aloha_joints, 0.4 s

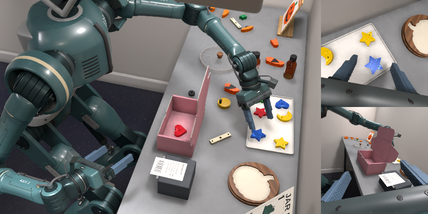R joints -31 25 38 129 -58 80 -94, 281 -243 164, 38 92 -7, 84 -32 43, 110. L joints 76 33 -83 76 -108 54 12, 639 126 70, 45 -30 -84, -55 -83 1, 74. Torso joints 260. Base. Camera 662 -921 1127, -24 66 -71, 94 35 1
[1.319, 0.572, -1.448, 1.332, -1.881, 0.938, 0.209, 0.67, -0.547, 0.440, 0.660, 2.253, -1.014, 1.389, -1.647, 1.00, 0.260, 0.000, 0.000, 0.000]

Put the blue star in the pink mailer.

[1.311, 0.555, -1.450, 1.312, -1.885, 0.924, 0.197, 0.67, -0.546, 0.439, 0.660, 2.252, -1.013, 1.390, -1.647, 1.00, 0.260, 0.000, 0.000, 0.000]
